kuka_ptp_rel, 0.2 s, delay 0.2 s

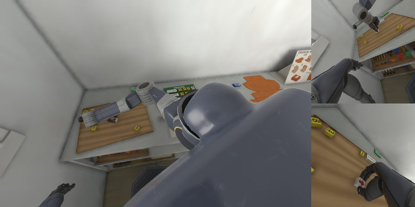R joints 10 65 -98 64 36 -92 105, 547 -120 56, -12 -12 -98, 69 -72 0, 20, tips 15 30 124, 23 65 125, 6 65 125, -9 40 61, -21 40 55. L joints 23 -27 5 142 28 -87 -40, 280 212 153, 0 0 -100, -94 33 0, 96, tips 15 12 123, 21 -106 124, 4 -106 125, -13 -107 122, -28 -104 102. Torso joints 632. Base. Head -47 52. Camera 85 -54 706, 42 -45 -79, -73 -69 0

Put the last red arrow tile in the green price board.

R: PTP_REL {A1 9.60, A2 -0.17, A3 -1.93, A4 7.24, A5 -0.36, A6 -2.89, A7 2.99}
R: GRIP(5.6)
R: SET_thumb({thumb_x -1.1, thumb_y -2.4, thumb_z 2.1})
R: SET_index({index_x 0.2, index_y 1.8, index_z 0.8})
R: SET_middle({middle_x 0.2, middle_y 1.0, middle_z 1.0})
R: SET_ring({ring_x 0.0, ring_y 0.9, ring_z -1.4})
R: SET_little({little_x -0.1, little_y 0.3, little_z -1.3})
L: PTP_REL {A1 0.02, A2 0.43, A3 0.11, A4 0.18, A5 0.08, A6 -0.60, A7 0.19}
SET_torso({t1 -1.8})
